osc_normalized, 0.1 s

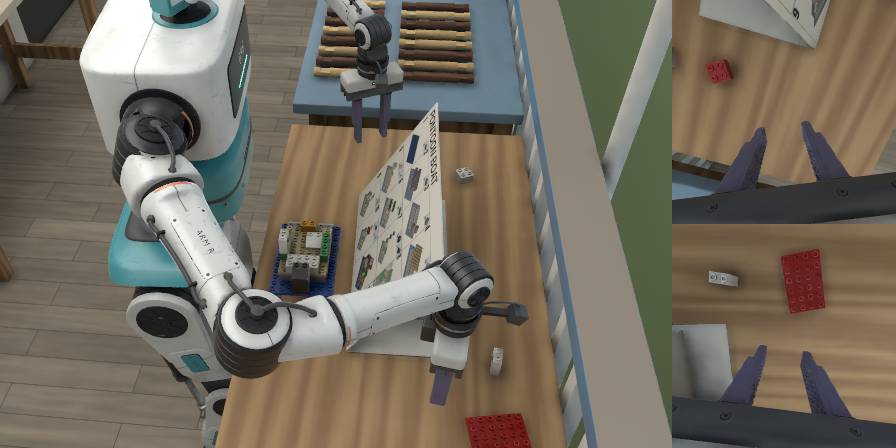R 479 -365 93, -3 1 -100, -20 -98 0, 49. L 367 298 83, 0 0 -100, -93 -36 0, 50. Base. Camera 341 -974 1067, -3 70 -71, 100 3 -1

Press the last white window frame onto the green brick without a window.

[0.130, 0.047, -0.019, 0.009, 0.018, 0.000, 0.24, 0.000, 0.000, 0.000, 0.000, 0.000, 0.000, 0.21, 0.000, 0.000, 0.000]
